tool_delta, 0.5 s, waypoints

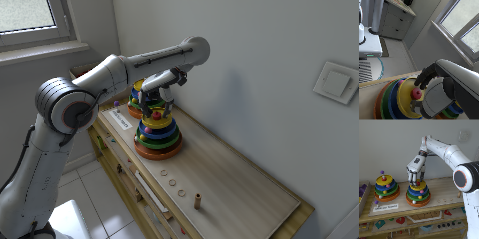R -81 492 682, 0 100 1, -98 0 22, 44, tips 21 34 176, 34 99 178, 9 99 178, -14 57 94, -31 56 85. Base. Camera 663, 1 61 79, 100 -2 0

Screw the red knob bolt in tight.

R500500500500500500486t500507500i500492500m500491500r500500499l500500500 B500500500
